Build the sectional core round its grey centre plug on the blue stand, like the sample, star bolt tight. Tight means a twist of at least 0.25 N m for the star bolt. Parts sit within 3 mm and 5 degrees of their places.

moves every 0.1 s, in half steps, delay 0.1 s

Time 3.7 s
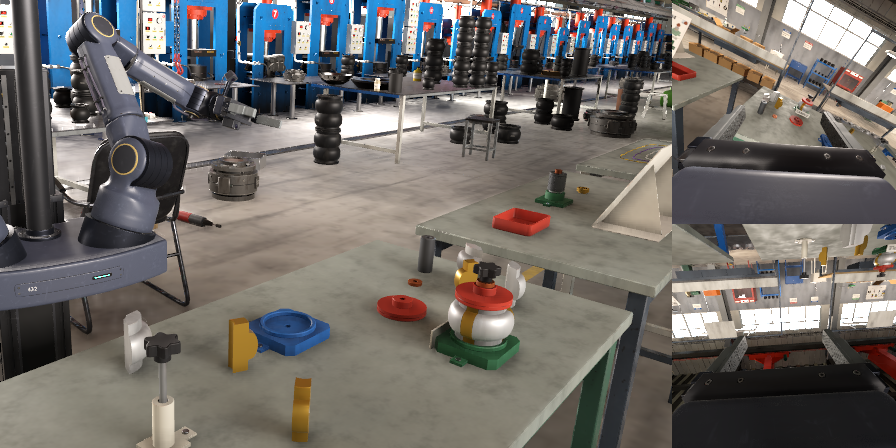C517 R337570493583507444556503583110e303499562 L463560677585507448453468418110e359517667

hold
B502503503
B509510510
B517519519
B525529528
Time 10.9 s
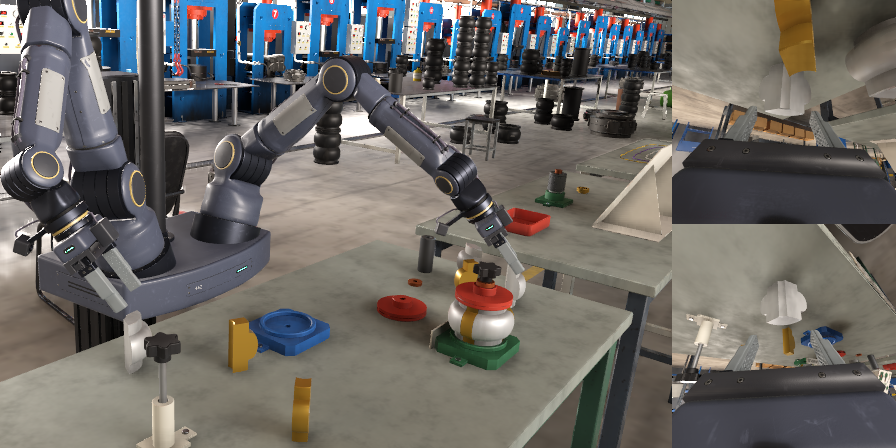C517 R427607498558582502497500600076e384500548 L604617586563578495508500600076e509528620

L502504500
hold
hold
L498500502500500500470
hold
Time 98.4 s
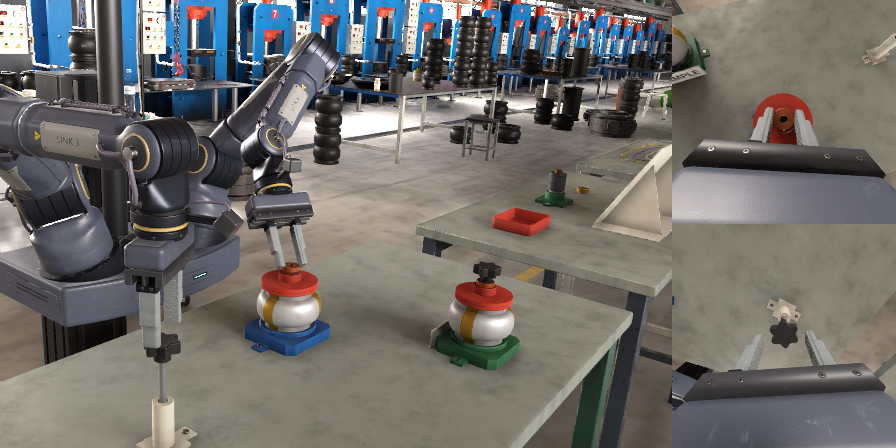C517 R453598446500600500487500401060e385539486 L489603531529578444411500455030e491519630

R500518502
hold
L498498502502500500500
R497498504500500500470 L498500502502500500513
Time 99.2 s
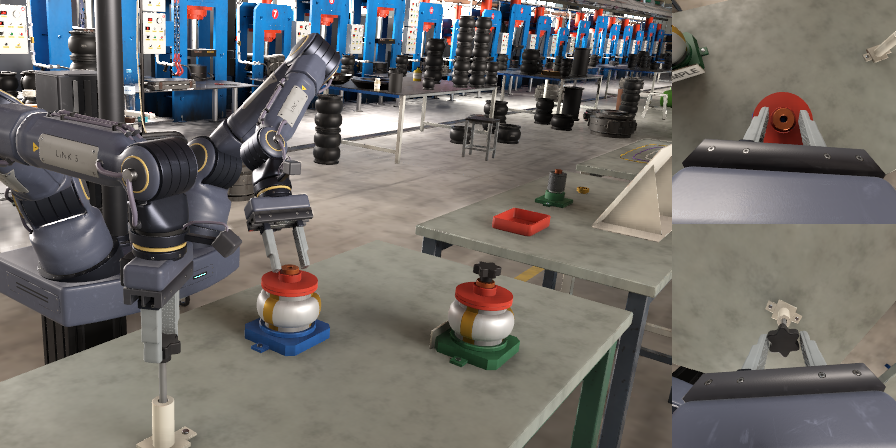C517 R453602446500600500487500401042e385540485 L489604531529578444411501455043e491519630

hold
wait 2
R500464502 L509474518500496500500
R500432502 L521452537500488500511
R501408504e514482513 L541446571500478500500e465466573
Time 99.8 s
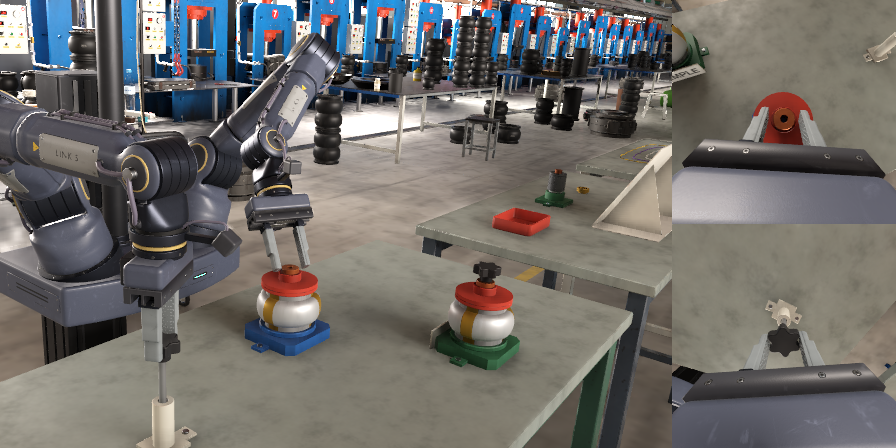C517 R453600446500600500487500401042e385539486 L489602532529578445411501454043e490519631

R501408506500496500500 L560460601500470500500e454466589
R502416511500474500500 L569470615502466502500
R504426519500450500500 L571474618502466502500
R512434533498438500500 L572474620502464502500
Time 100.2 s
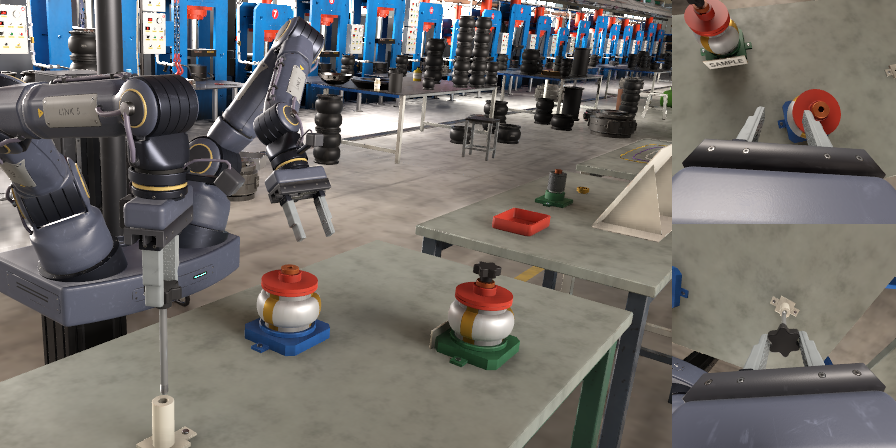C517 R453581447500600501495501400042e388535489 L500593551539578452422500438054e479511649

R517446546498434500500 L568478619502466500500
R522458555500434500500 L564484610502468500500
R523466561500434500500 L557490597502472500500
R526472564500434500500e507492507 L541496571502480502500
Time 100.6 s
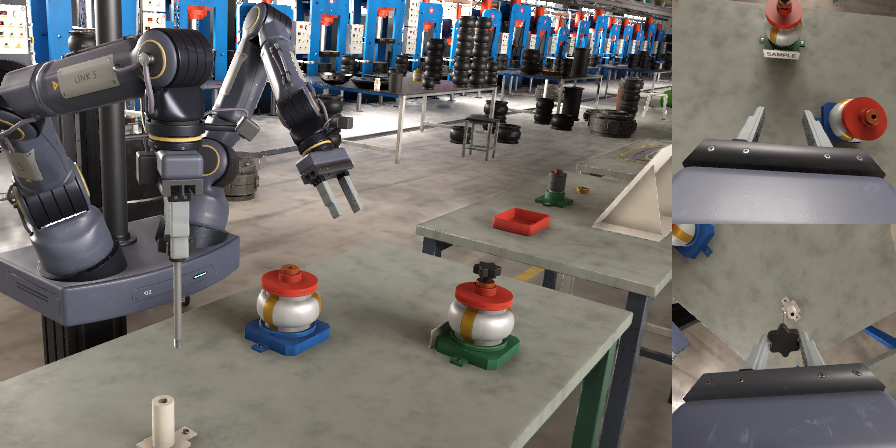C517 R457570455500600500541500409042e391531492 L515589575549579463440500420054e460504661

R527476570500432500500 L527502550500488500500
R527482570500432500500 L513504525500494500500
R525486568500432500500
R525488570500432500500e513486517 L500498502
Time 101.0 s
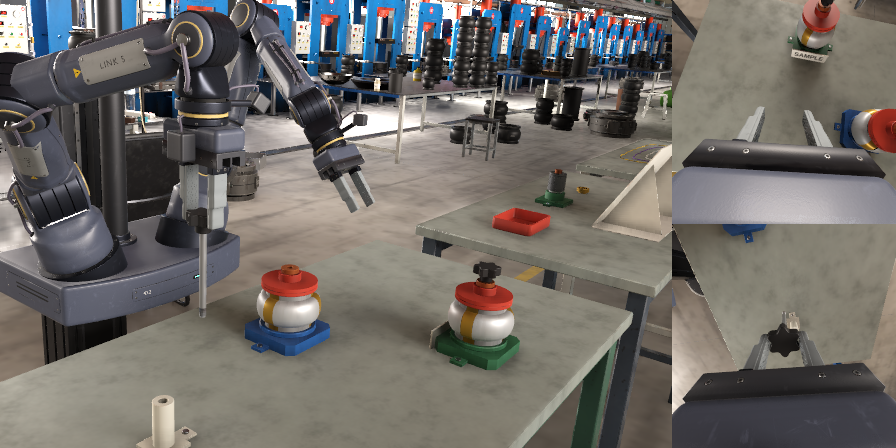C517 R462565469500600500579500439042e392529494 L522589586551580469448500414054e454503662

R525490568502434500500e513488515
R525490568502434498500e517494509
R527494570500434498500e518492512
R527496570500434500500e521490518
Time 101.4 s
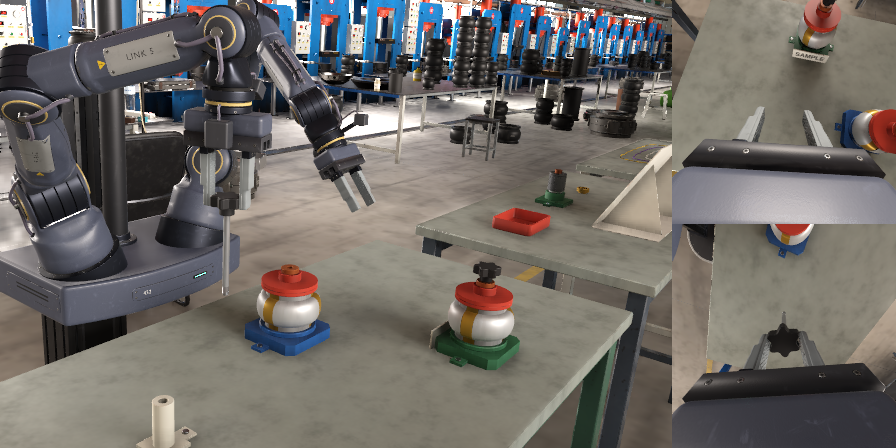C517 R469563485500600500600500491042e395526498 L522589586551580469449500414054e455503662

R527496570500432500500
R527496569500434500500
R527496570500434498500
R527496570500432498500e529494518
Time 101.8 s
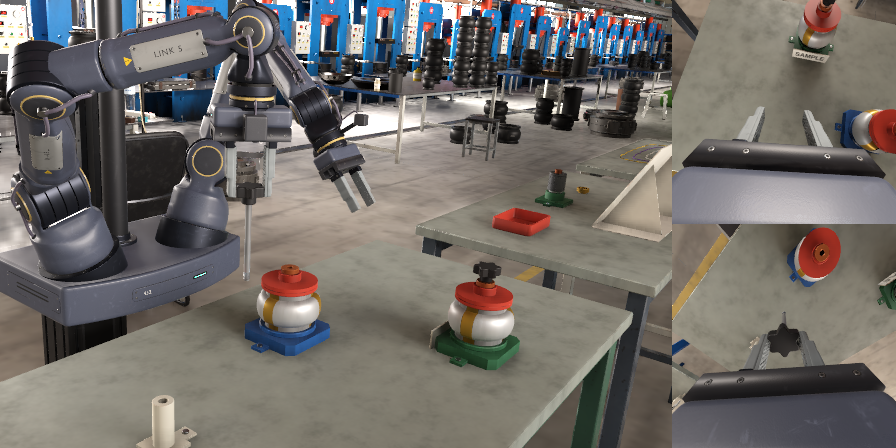C517 R475562500500600500592500540042e400525501 L522589586551580469449500414054e454503662

R525498570500432500500
R525498570500432500500
R525498568500434500500
R525498568502436500500
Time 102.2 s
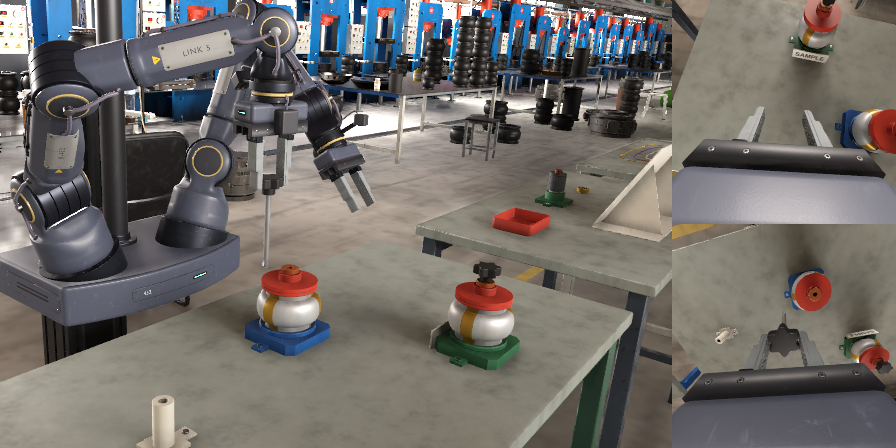C517 R480562513500600500566500575042e405525504 L522589587551580469449500414054e454503662

R525500568500434500500
R526504566500436498500
R523508560500444498500
R513518537500466500500
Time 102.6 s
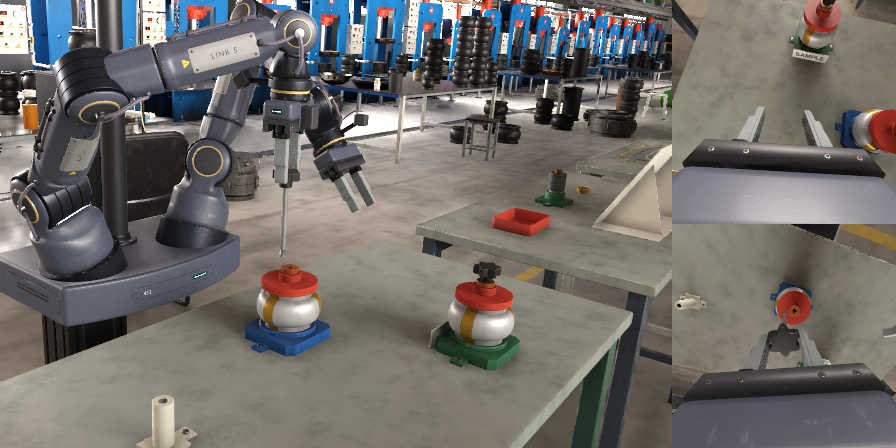C517 R487563529500600500518500598042e416527508 L522589587551580469449500414054e454503662

R504526519500484500500
R499518506
hold
hold
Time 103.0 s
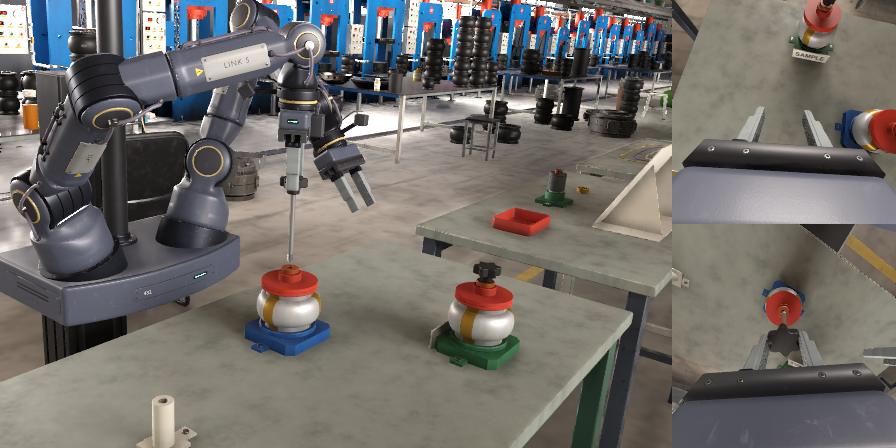C517 R488567533500600500507500600042e417529508 L522589586551580469448500414054e454503662

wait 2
R496498499 L496498499
R496498497
hold
R496498499
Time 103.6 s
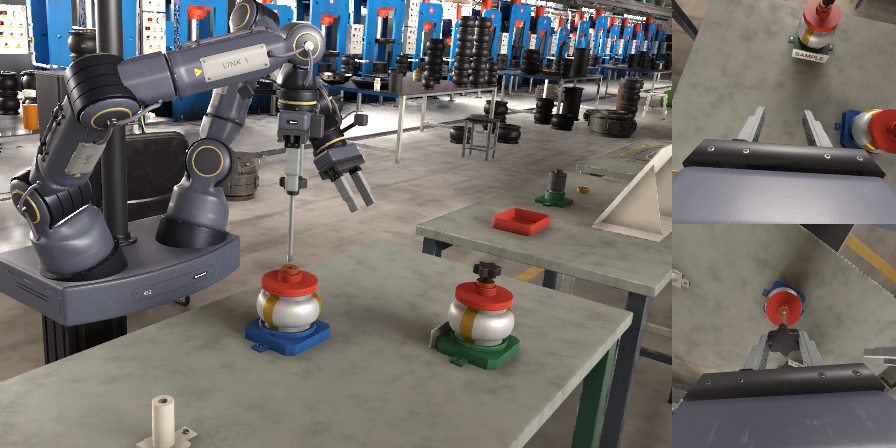C517 R488567533500600500507500600042e416529508 L522589586551580469449500414054e454503662

hold
hold
R498506502
R500512502
R500518500e504514491
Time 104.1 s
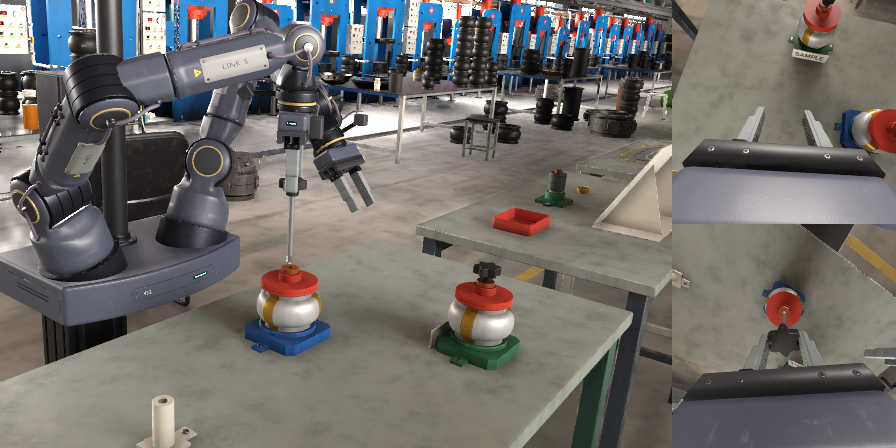C517 R488568533500600500507500600042e416529507 L522589586551580469448500414054e454503662

R498522500
R496532499500496500500
R496542499500490500500
R498560500500482500500
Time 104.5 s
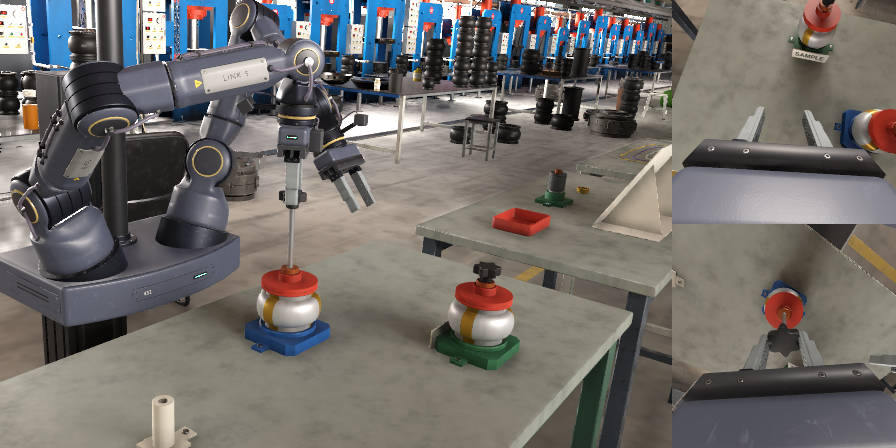C517 R488576533500600500504500600042e416532505 L522589586551580469448500414054e454503662

R498574500500478500500
R498576502500476500500
R498568502502478500500
R498554502502480500500e508530481
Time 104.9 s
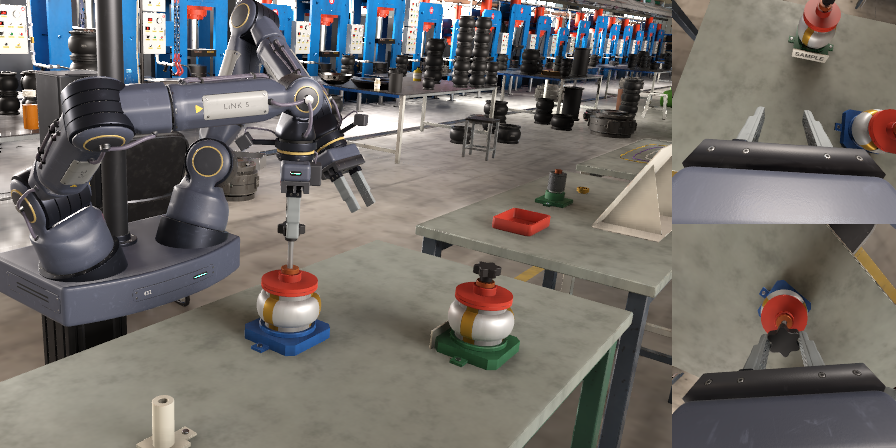C517 R488591533500600500487500599042e417537500 L522589586551580469448500414054e454503662

R498540502500482500500e507526485
R498524502500488500500
R498518502
R498510502502498500500
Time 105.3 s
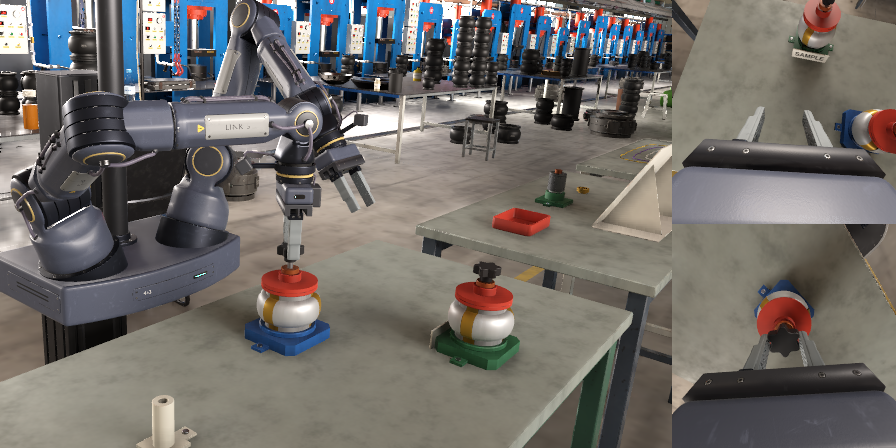C517 R488598533500600500478500598042e418541498 L522589586551580469448500414054e455503662

R498506502
R498502502
hold
hold
R498500500500548500500
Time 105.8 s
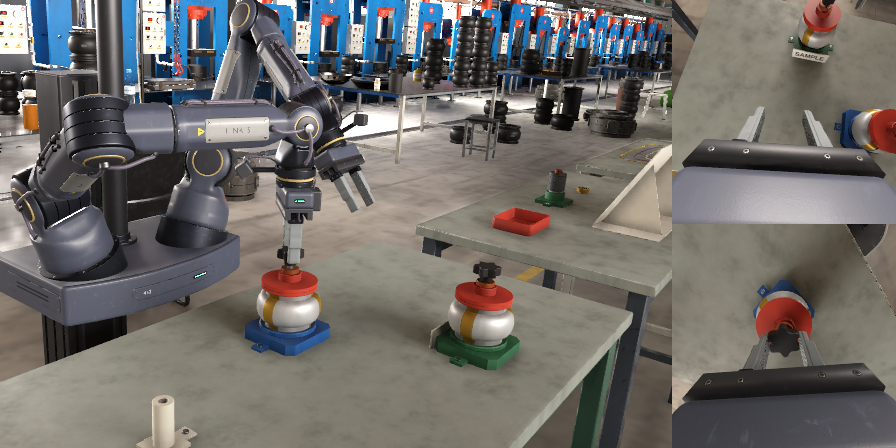C517 R488599533500600500478500597042e418542498 L522589586551580469449500414054e455503662

R498500500500594500500
R498500500500614500500e494478511
R498500500500616500500
R496500499500614500500
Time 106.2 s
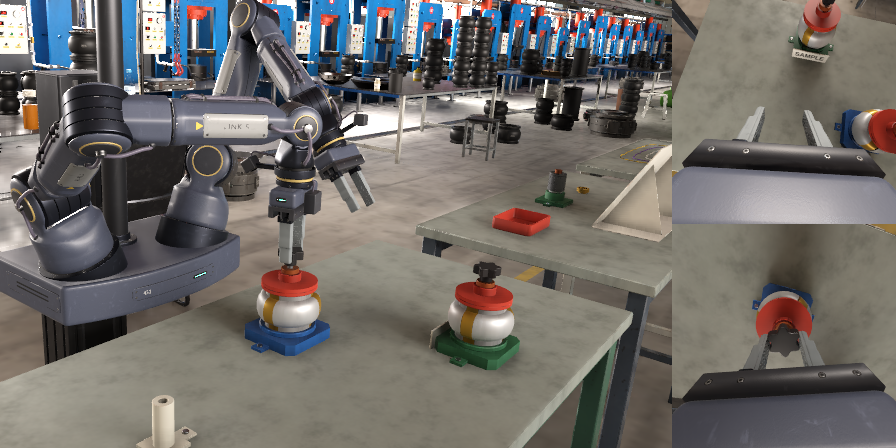C517 R488599533500600501541500591042e417538500 L522589586551580469449500414054e455503662

R496500499500616500500e493476515
R496500499498616500500
R496500501498616500500
R498500502500616500500e497478518
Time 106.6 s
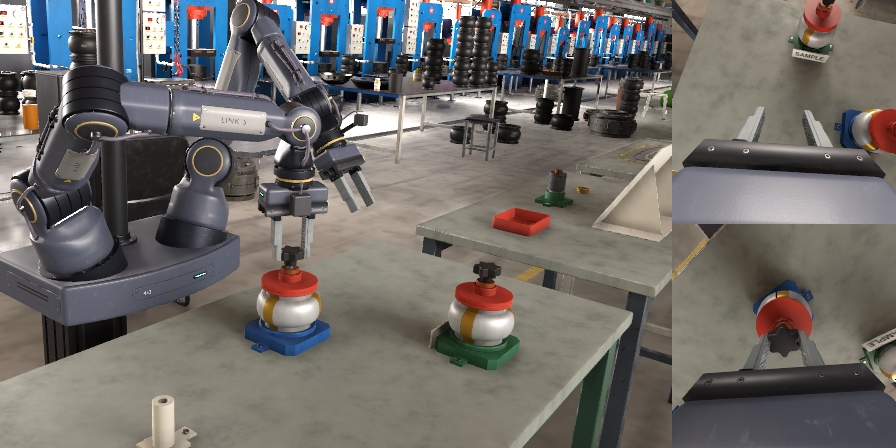C517 R488599532500600501598500520042e415531504 L522589586551580469449500414054e455503662

R498500502500614500500
R498500502498614500500
R498500502500616500500
R498500502500614500500e500482520
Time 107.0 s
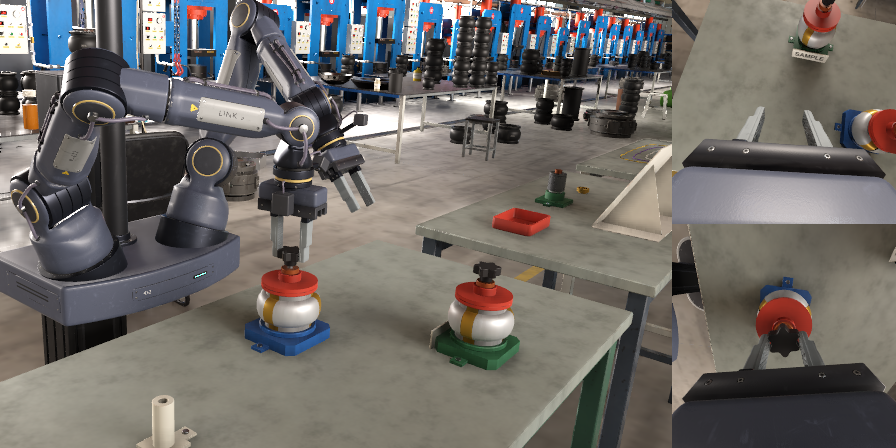C517 R488599532501600500580500440042e414526509 L522589586551580469449500414054e455503662

R498500502500616502500
R498500502500614502500
R498500502500616500500
R498500502500616500500
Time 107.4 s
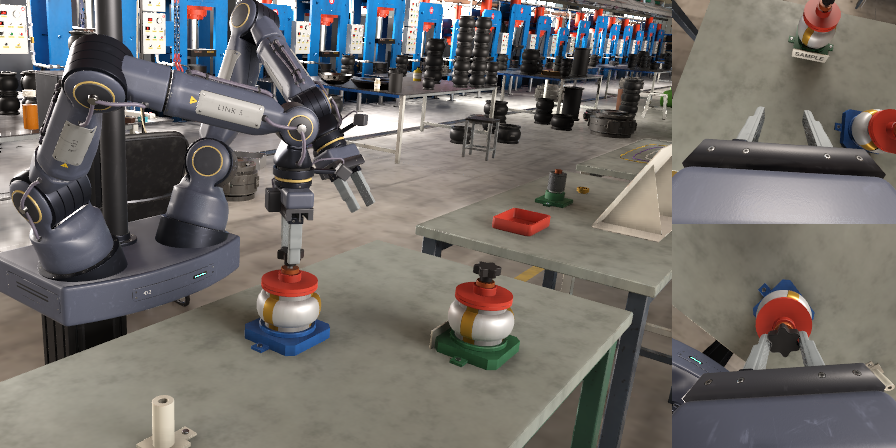C517 R488599533500600500518500402042e414523512 L521589586551580469449500414054e455503662

R498500502500614500500e502488521
R498500502500614500500
R498500502500614500500
R498500502500616500500
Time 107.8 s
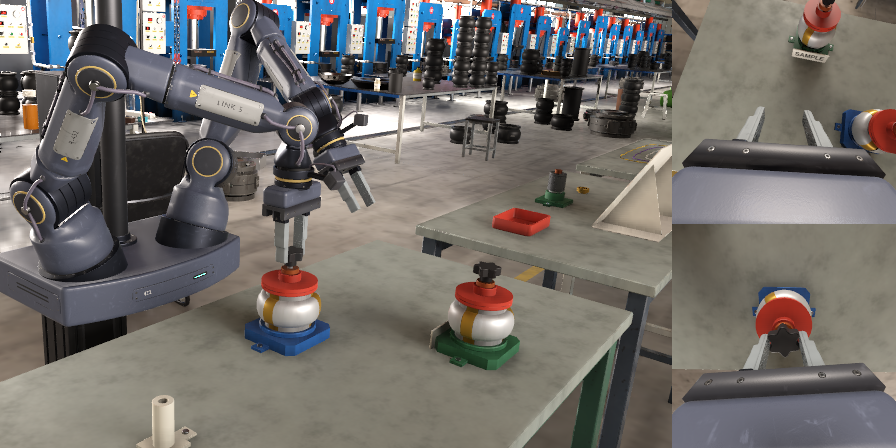C517 R488599533500600500431500428042e414518519 L522589586551580469449500414054e454503662

R498500502500614500500
R498500502500616500500
R498500502500616500500e504490521
R498500502500616500500
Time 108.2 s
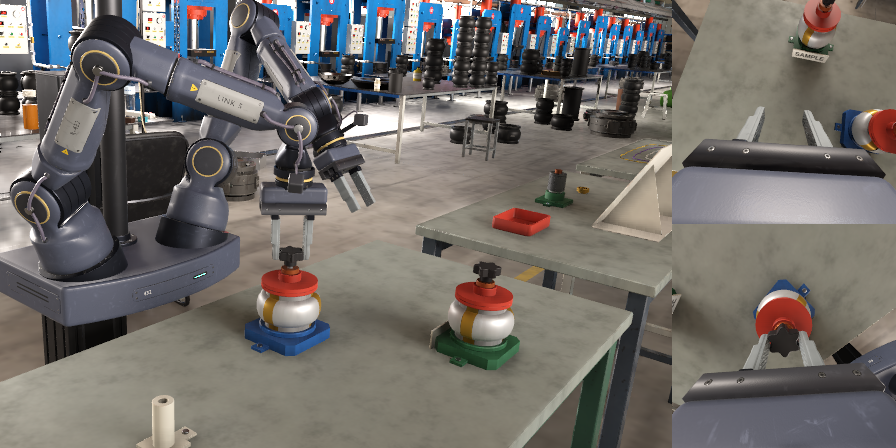C517 R488599533500600500400500504042e414515525 L522589586551580469449500414054e454503662

R498500502500614500500
R498500502500616500500
R498500502500614500500
R498500502500614500500
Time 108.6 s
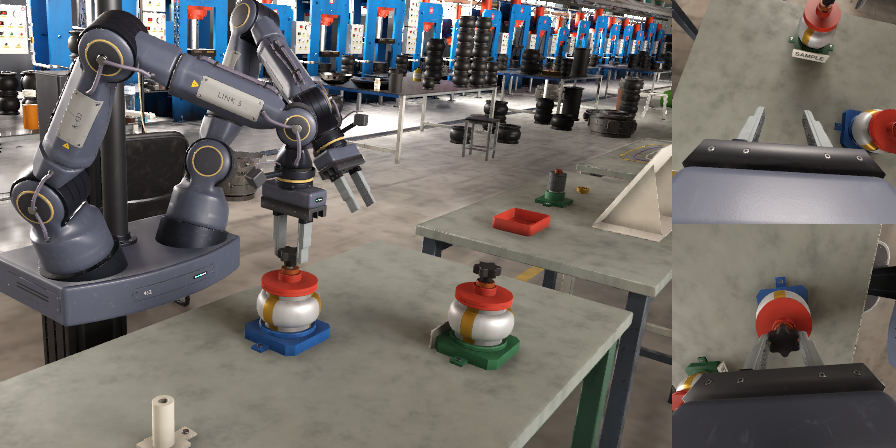C517 R488599533500600500436500577042e415513531 L522589586551580469449500414054e455503662

R498500502500608500513
R498500502500568500500
R498500502500524500500
R498500502500504500500
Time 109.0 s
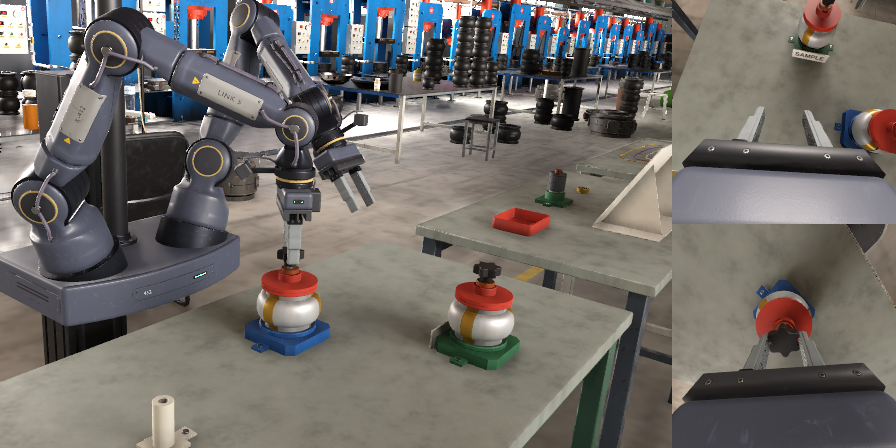C517 R488599533500600500482500598042e415511535 L522589586551580469449500414054e455503662

hold
hold
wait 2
R496498499500450500500
R496500499500400500500
